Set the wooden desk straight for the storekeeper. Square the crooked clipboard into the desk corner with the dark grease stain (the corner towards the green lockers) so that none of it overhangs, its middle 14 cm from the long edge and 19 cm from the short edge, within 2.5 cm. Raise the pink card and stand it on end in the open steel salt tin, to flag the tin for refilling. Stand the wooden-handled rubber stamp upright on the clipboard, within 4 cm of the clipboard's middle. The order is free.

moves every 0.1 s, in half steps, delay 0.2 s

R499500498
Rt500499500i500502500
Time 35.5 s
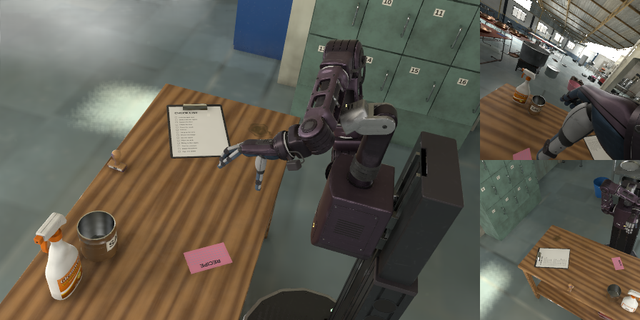C542 R518683439468594487413476542081t513490603i518589604m503590605r489590602l476588586e577636497

Rt500493497i500508496m500505498r500502499
Rt499487493i500516491m500512493r500508496l500504497
Rt500483489i500517489m500514491r500515490l499509493
Rt499485488i500516488m500513490r500516489l498515486
Ri500511491m500511492
Ri500507493m500507494r500508494l499509491
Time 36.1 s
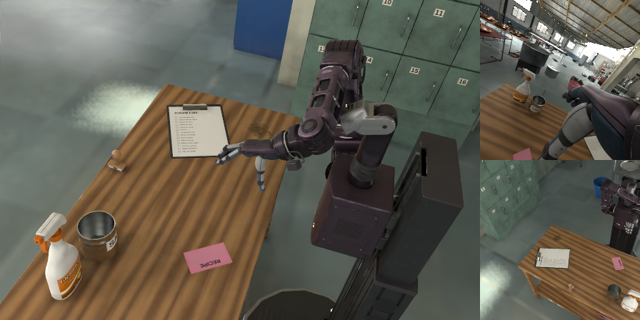C542 R518683439468594487413476542081t512478597i518600599m503599600r489597598l477590584e577636497

Rt501499498i500502496
Ri500500499l499503496
R493496504493502498500t501500500r500501499l499503496
R484488510481504493500
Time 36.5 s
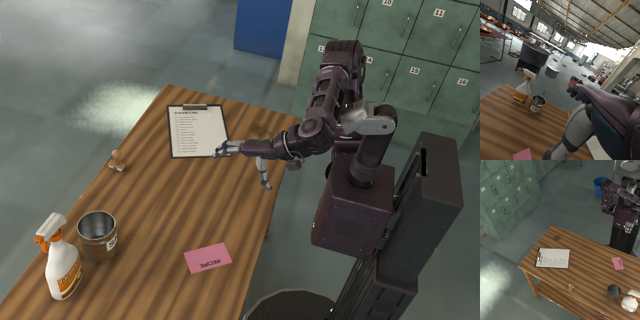C542 R518683439468594487413476542081t512469589i518611590m503610591r489610589l475601574e577636497

R468478521465506487500
R454468531447508479500l499503496
R445464542435512474500
R444466546432516471500
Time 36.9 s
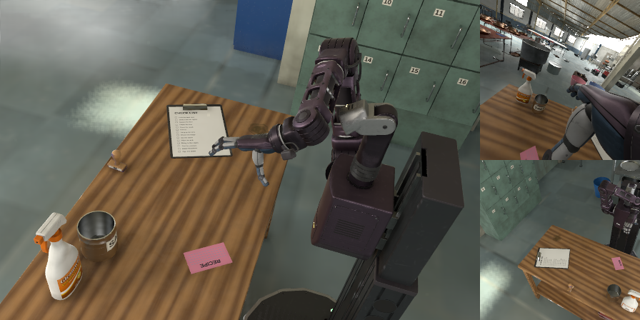C542 R516680440472593476413486547081t513469589i518610590m503610591r489611588l475602573e574637503

R450472545432516469500
R456476543431516467500e472550574
R458480542432518469500
R458478542431518467500
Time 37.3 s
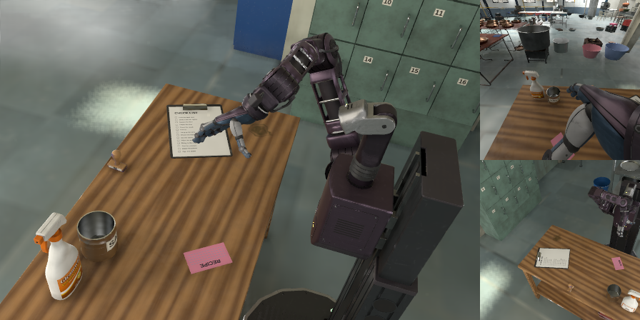C542 R506674447484580442418522553081t513469589i518610590m503610591r489611588l475604572e565647521

R460478542432518469500
R462476543433518468500
R465476547433520466500
R465474547431520467500
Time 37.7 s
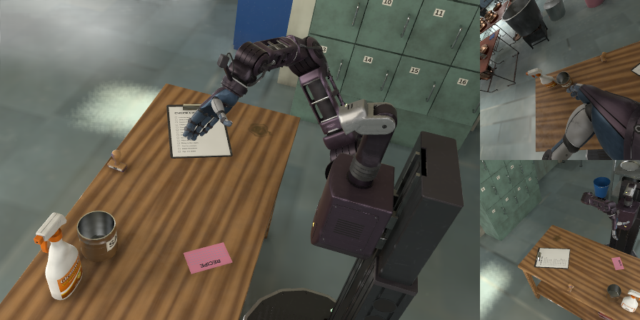C542 R497668457489540409436568537081t513469589i518610590m503610591r489611588l475604572e561658534

R462474552432520469500
R461474556433520468500
R461476562433520468500e504548536
R461476569433522468500
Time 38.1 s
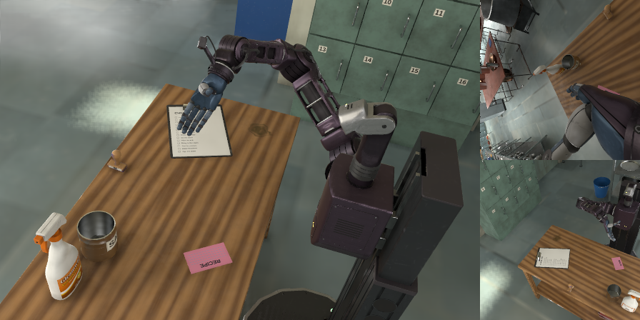C542 R489661467480496402459591505081t513469589i518610590m503610591r489611588l475604572e558669543

R460478575432522469500
R461482579432522469500
R460486583433522468500
R460488590433522468500
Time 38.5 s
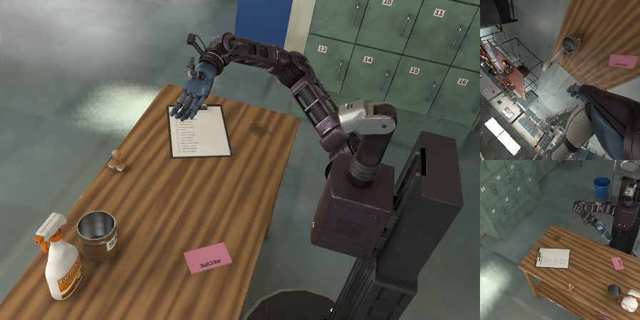C542 R480655482461458418478591465081t513469589i518610590m503610591r489611588l475604572e559679550

R463496595432522469500
R464504599432522471500
R466510604432524469500
R469516608432524469500
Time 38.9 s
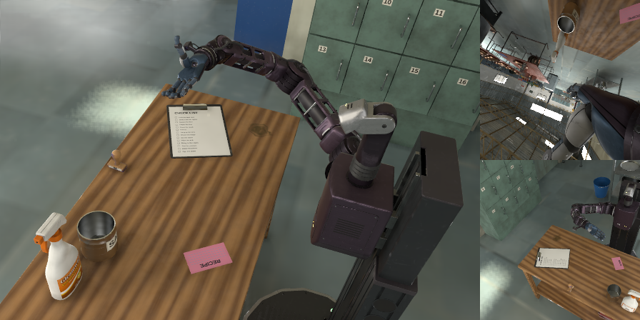C542 R470652502438438452488568428081t513469589i518610590m503610591r489611588l475604572e561689555

R480514580451516478500
R491508538475508490500
hold
hold
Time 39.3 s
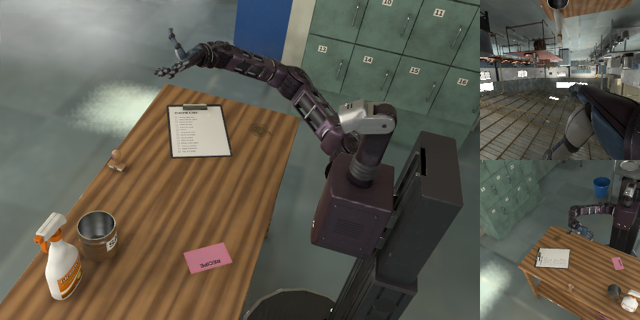C542 R464655524421439491486533407081t513469589i518610590m503610591r489611588l475604572e564696559

hold
hold
hold
hold
R503496495
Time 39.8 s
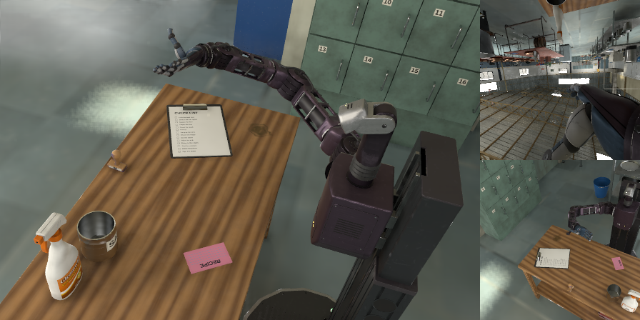C542 R463655525420440493485530406081t513469589i518610590m503610591r489611588l475604572e564697559

hold
hold
R501502504497502497500
R491512542474508486500
R483526583448516477500
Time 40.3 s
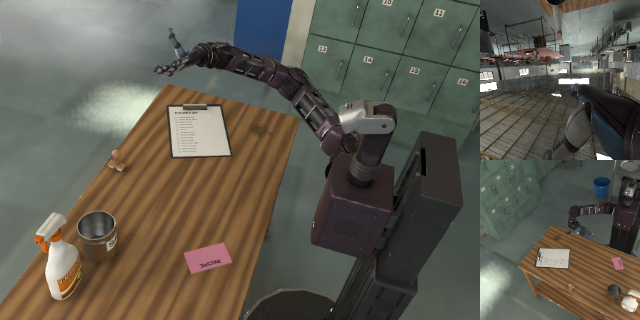C542 R464655525421440493485530406081t513469589i518610590m503610591r489611588l475604572e564697559

R482542609433520473500
R487552611430522471500
R490558608430522471500
R494562607430522471500
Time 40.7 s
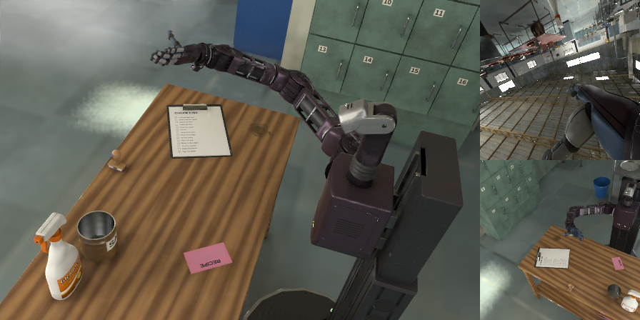C542 R460662544413456522477497403081t513469589i518610590m503610591r489611588l475604572e566701561

R500568599431520473500
R507576595431520475500
R512582590429520476500
R515586587429520474500
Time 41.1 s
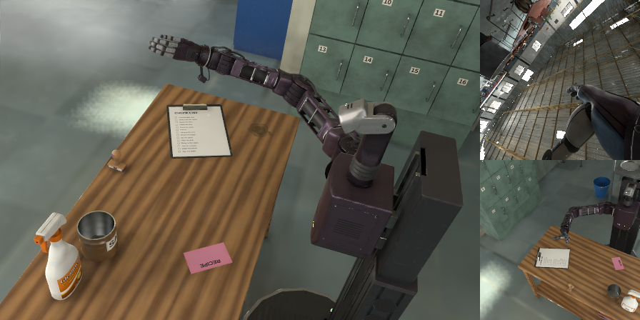C542 R459677567413492548459458419081t513469589i518610590m503610591r489611588l475604572e570706563

R519588578429520474500
R524590572429520476500e520510505
R529592561430520478500e521514507
R533592553428520478500e521508507
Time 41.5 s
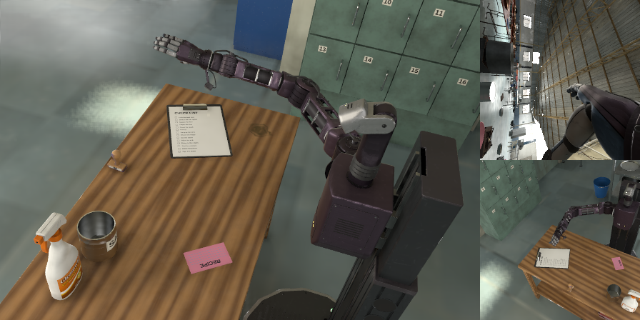C542 R463697585422534553440434455081t513469589i518610590m503610591r489611588l475604572e575709565

R535592546428520478500e521500507
R538590540428518480500
R541586528428518480500
R542582518426518480500
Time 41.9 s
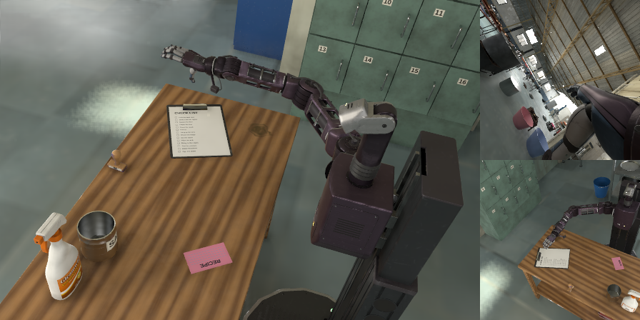C542 R470717596437569536426432500081t513469589i518610590m503610591r489611588l475604572e579711566

R544580511426518480500
R543576507425518483500
R543568497425516485500
R543558490427514484500
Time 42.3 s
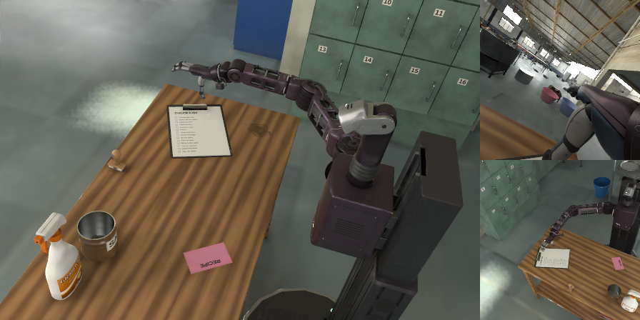C542 R479735599450586501421454541081t513469589i518610590m503610591r489611588l475604572e582712567

R540562487434512487500
R534568487445510490500
R521568492467506494500
R507558496
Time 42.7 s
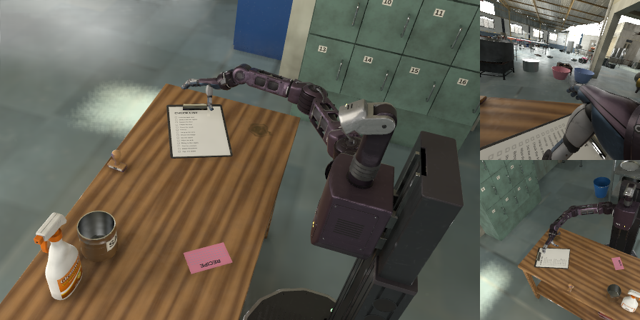C542 R487749596456582463424488564081t513469589i518610590m503610591r489611588l475604572e584716567

R501534496
hold
hold
hold
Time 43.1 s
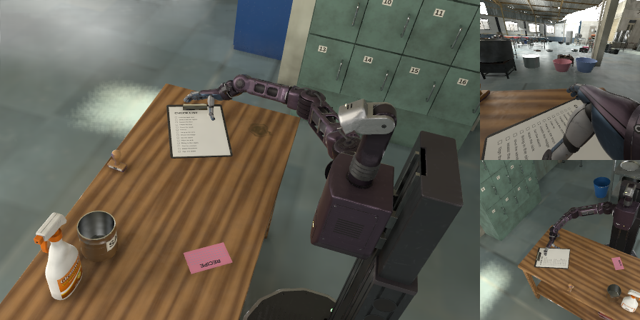C542 R489759595457578456425496566081t513469589i518610590m503610591r489611588l475604572e584721567

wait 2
R499500498
R499508498e496504501
R501524498e498520501
R501540498e498536501
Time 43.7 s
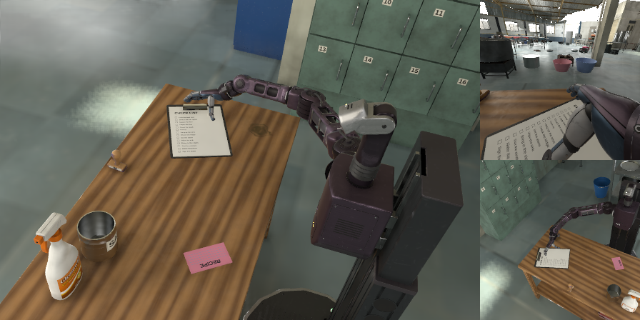C542 R489759595457579456425496566081t513469589i518610590m503610591r489611588l475604572e584721567

R501548498e498544501
R499546498e498548501
R501534498e499542502
R501516498e502528499
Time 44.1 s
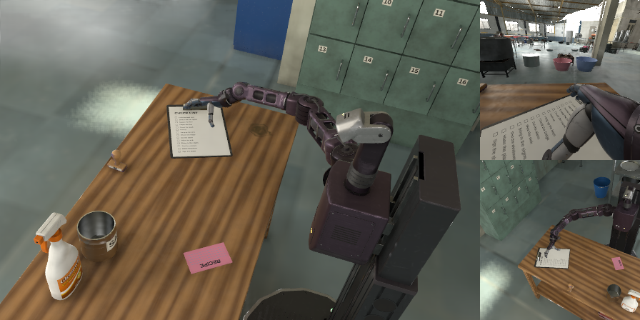C542 R489767595457579456425496566081t513469589i518610590m503610591r489611588l475604572e584727567

Re502510499
hold
hold
hold
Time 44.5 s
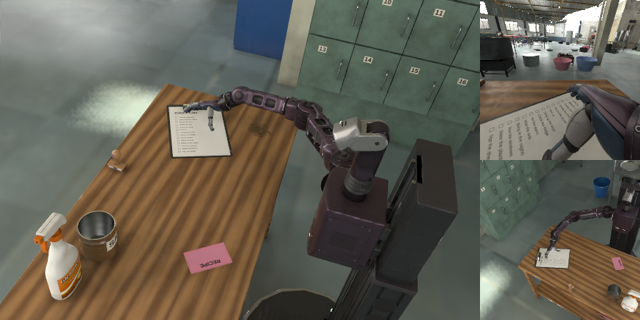C542 R489771595457579456425496566081t513469589i518610590m503610591r489611588l475604572e584733567

R496514501
R493530506
R491546506
R493550506
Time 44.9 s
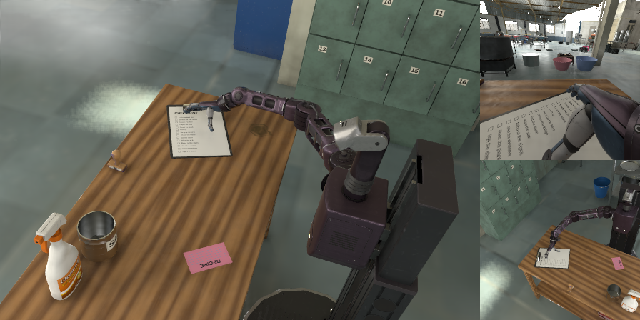C542 R489772596457579456425496566081t513469589i518610590m503610591r489611588l475604572e583733567

R497546503
R502536499500502500500
R518522497499506498500
R536514496499510496500r497498502
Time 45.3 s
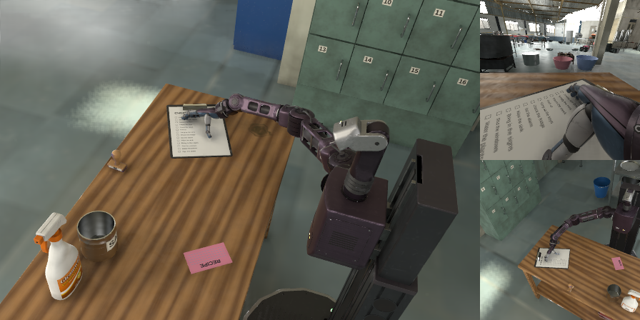C542 R487782597456578456425495566081t513469589i518610590m503610591r492612587l475604572e578738564

R558512499499514496500m499500500r497496503
R576512498497518497500
R584510496495522497500t498500500r496495504
R585510494495522497500t497500500m498500501r495494504
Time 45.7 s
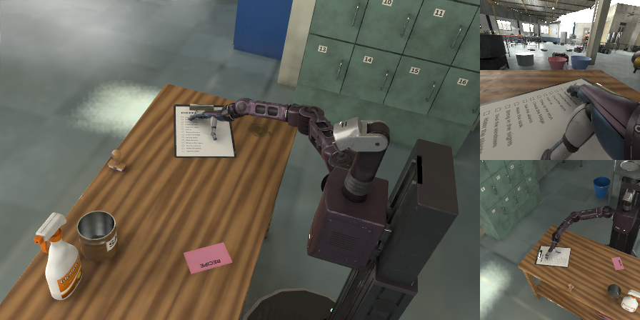C542 R495783597453579461430494571081t515469589i518610590m505611590r494614585l475605571e587737567

R583510492495522497500r495494505
R585512492495522497500t497500500r494494505
R587512491495522497500t497500500r494493505l499501498
R585512492495522497500t497500500r494493505
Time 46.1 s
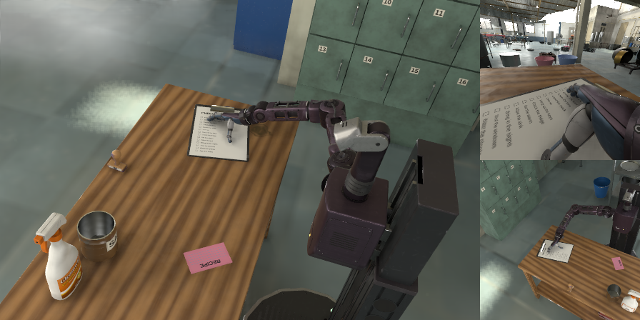C542 R509783598448579467440494580081t514468589i518610590m504611591r494613585l475604571e605730569

R583512492493522498500t496500500m498499500r493492506
R585512492493522498500
R583512492496522499500m499500500r492492506
R581512493496522499500t496501500l499502497e563488479
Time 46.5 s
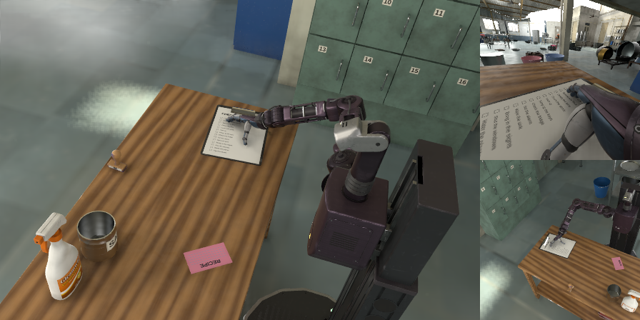C542 R528783597443579476454494589081t513468589i518610590m504611591r494613586l475604571e619723567

R566512492494518500500r491492506e551498482
R552514494493514498500r491492506
R530514496495510497500r490491506l499502496
Rt498501501l499502497
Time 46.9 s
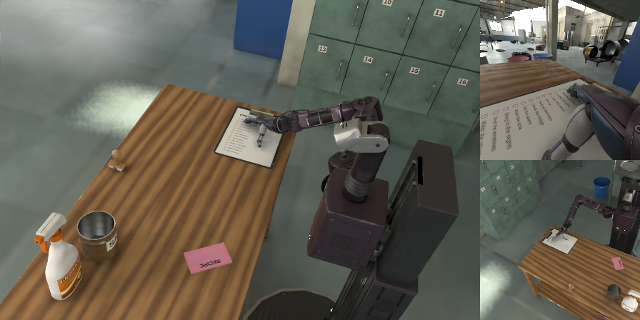C542 R542783596440579484465493594081t512469589i518610590m504611591r493612586l474604571e631720563

Rr490490507
Rr489490507l500501499
R501512498494502500500
Rr488489507
hold
R501502498r488488507
R501480498r487488507
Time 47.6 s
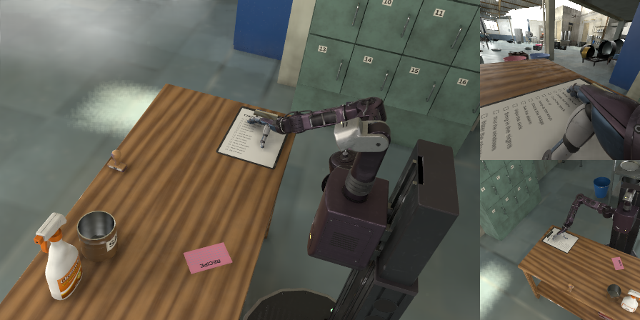C542 R544783596440579485467493594081t512469589i518610590m504611591r493612586l474606569e634719562

R489458490r488488507
R465438478493502504500t502500500r492492504
R436440463494502510500r502503498
R413462453493502512500r507508496l501500500
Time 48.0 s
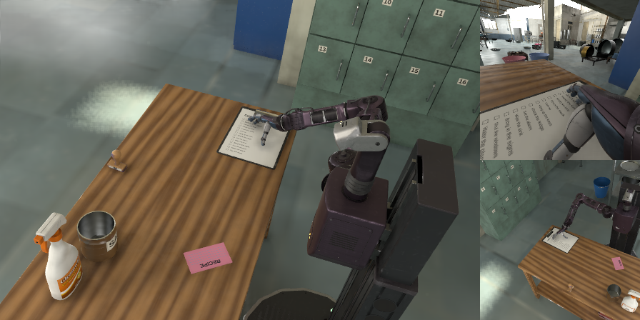C542 R544779596441579484468495595081t510469589i518610590m503611591r482603592l473606569e635717561

R399478448493502514500r507508495
R397486447495502514500r505506496
R398486445495502514500
R398484445495502514500
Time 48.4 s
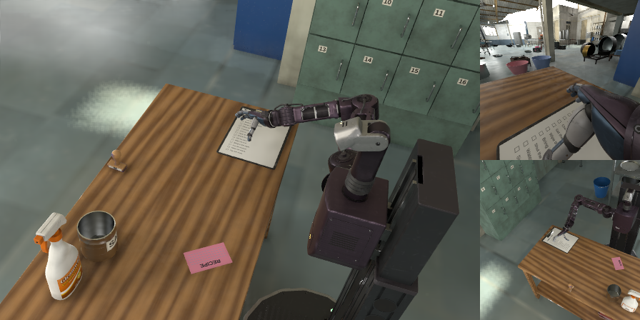C542 R527770588435573482470497595081t512469589i518610590m503611591r487608590l474606569e627719565

R399486447495502514500
R399486447495502514500
R399486447495502514500
R401484448495502514500
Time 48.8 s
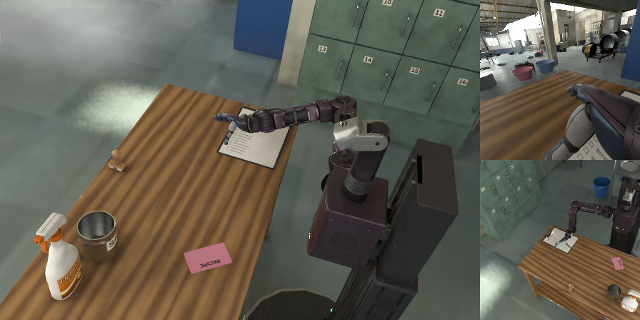C542 R506766577428566480471497596081t512469589i518610590m503611591r489611587l474606569e610725569

R401486446495502514500
R399486447495500514500t500499500e405518484
R399486447495500514500
R399484447496502516500
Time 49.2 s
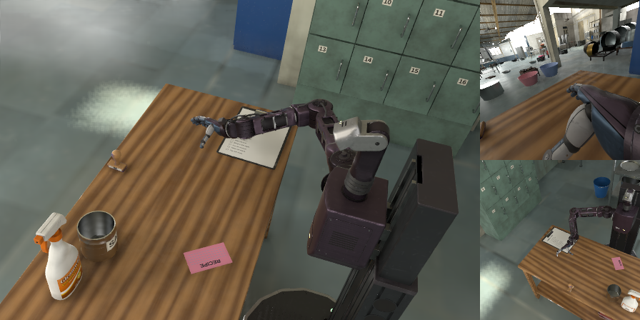C542 R488764568423560479472498596081t512469589i518610590m503611591r489611587l474606569e591731568

R400486444495502514500
R400486444493502514500
R401492448495502514500e409518448
R404504451495502514500e409520440
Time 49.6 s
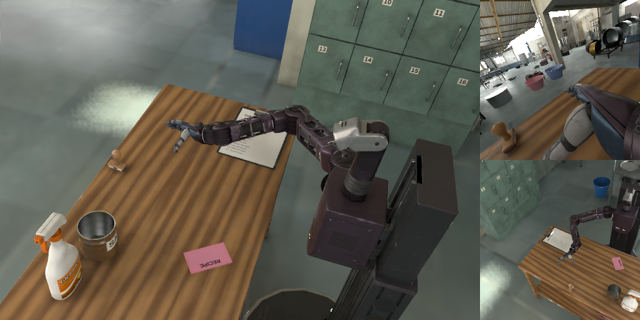C542 R464761556416550477473499596081t512469589i518610590m503611591r489611587l474606569e571735562

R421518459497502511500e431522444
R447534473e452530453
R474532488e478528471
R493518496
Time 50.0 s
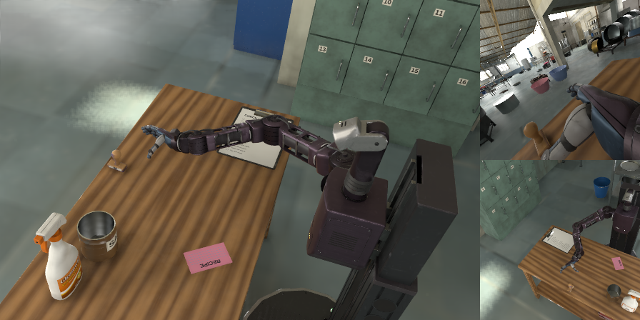C542 R444761546412542476474500597081t512469589i518610590m503611591r489611587l474606569e553739551

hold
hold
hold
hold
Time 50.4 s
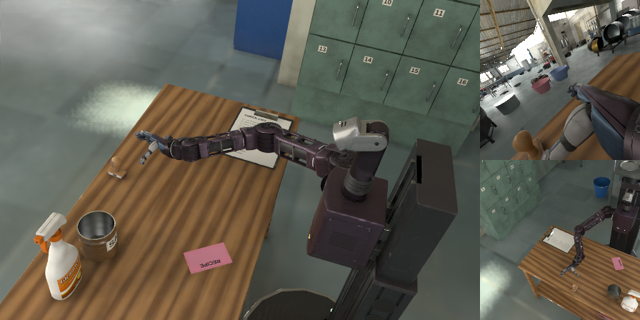C542 R441765545412541477474500597081t512469589i518610590m503611591r489611587l474606569e550743547

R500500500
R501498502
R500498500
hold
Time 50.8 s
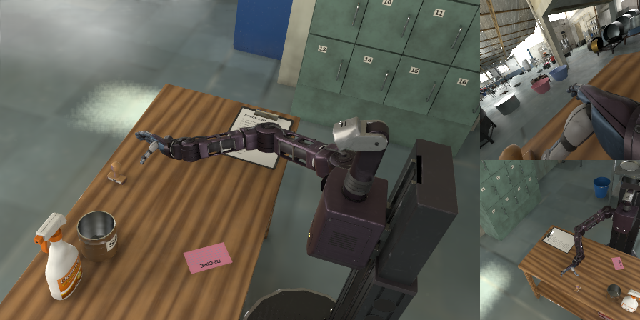C542 R440765545412541477475500597081t512469589i518610590m503611591r489611587l474606569e550743547

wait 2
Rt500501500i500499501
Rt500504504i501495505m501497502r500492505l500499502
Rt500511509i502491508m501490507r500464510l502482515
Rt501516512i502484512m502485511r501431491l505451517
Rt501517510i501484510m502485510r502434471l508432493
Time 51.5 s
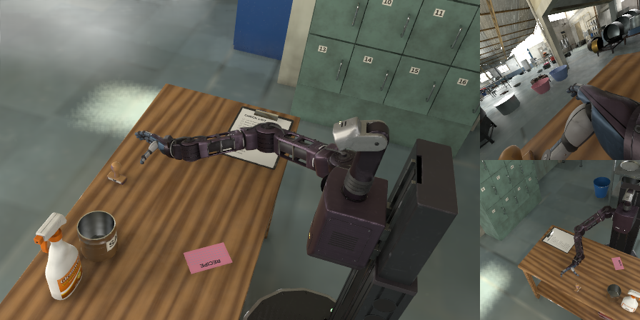C542 R440765545412541477475500597081t512470590i518609591m503610592r489610588l474605570e550743547

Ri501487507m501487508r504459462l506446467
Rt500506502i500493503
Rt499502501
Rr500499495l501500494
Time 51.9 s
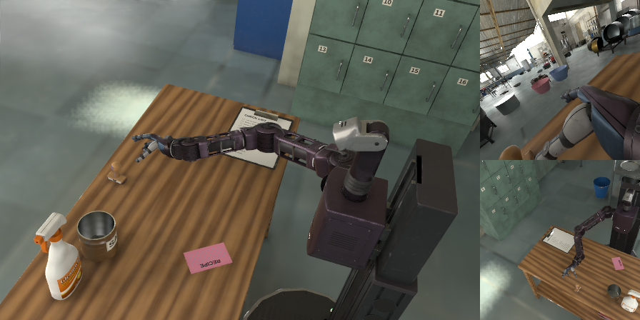C542 R440765545412541477475500597081t513487602i520592603m505594603r491536568l481537571e550743547

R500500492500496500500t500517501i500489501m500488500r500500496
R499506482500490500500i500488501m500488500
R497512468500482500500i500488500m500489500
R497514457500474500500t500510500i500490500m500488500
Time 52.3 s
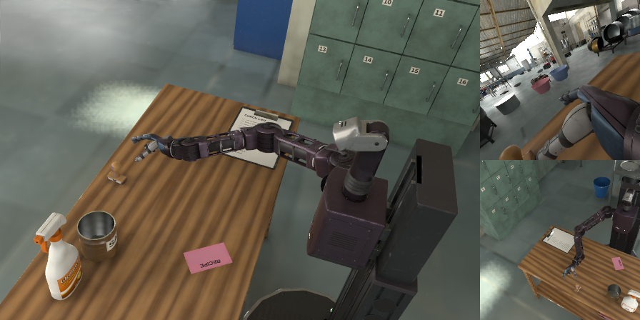C542 R440765545412541476474500596081t512492604i520587605m505588605r492533557l482533551e550743547

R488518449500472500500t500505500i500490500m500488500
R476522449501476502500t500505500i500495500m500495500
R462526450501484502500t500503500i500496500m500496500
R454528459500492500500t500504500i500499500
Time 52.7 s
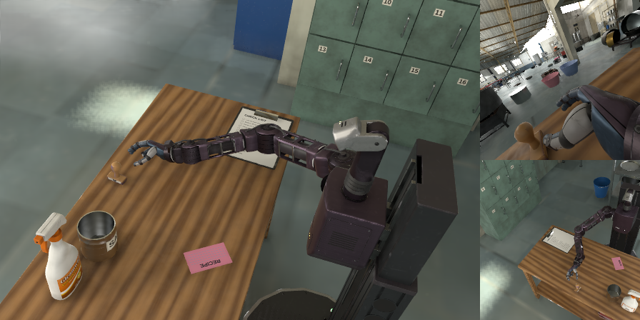C542 R440768538416541464461500592053t513508604i520573606m505573606r492534555l483533550e550744546

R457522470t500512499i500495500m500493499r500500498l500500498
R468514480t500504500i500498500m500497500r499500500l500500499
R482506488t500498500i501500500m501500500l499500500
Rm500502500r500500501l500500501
